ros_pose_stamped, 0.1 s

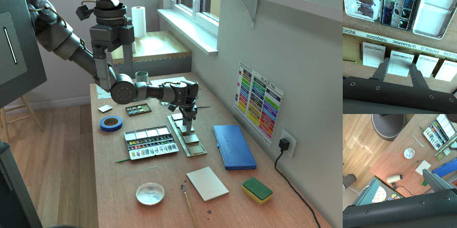R 451 69 527, 0 0 -100, 0 100 0, 110. L 503 578 40, 0 0 -100, -55 84 0, 51. Base. Camera 755 -464 786, -26 81 -53, 95 30 0
right_pose: {position: {x: 0.4512, y: 0.0690, z: 0.5270}, orientation: {x: 0.000, y: -1.000, z: 0.000, w: 0.000}}
right_gripper: {position: 0.1100}
left_pose: {position: {x: 0.5029, y: 0.5782, z: 0.0403}, orientation: {x: 0.286, y: -0.958, z: 0.000, w: 0.000}}
left_gripper: {position: 0.0507}
base: {forward: 0.0000, left: 0.0000, turn_left: 0.000}

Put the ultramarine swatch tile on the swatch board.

right_pose: {position: {x: 0.4515, y: 0.0693, z: 0.5267}, orientation: {x: 0.000, y: -1.000, z: 0.000, w: 0.000}}
left_pose: {position: {x: 0.5028, y: 0.5784, z: 0.0387}, orientation: {x: 0.286, y: -0.958, z: 0.001, w: 0.001}}
left_gripper: {position: 0.0408}
base: {forward: 0.0001, left: 0.0000, turn_left: 0.000}
